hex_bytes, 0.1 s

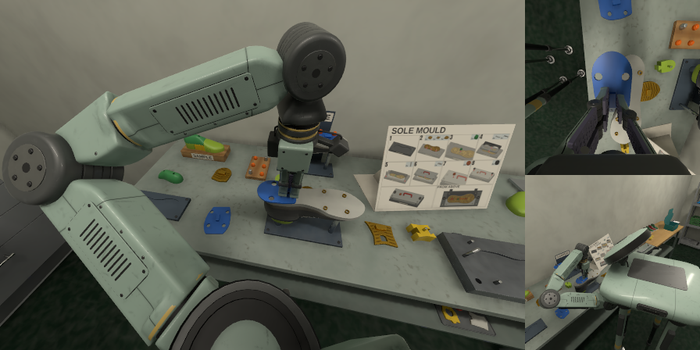R 60 298 260, 3 100 7, 18 -7 98, 11. Base. Head -12 45. Camera 1350, 0 71 71, 100 0 0

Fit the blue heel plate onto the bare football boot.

81980E82182E80680FFF7800800800800800
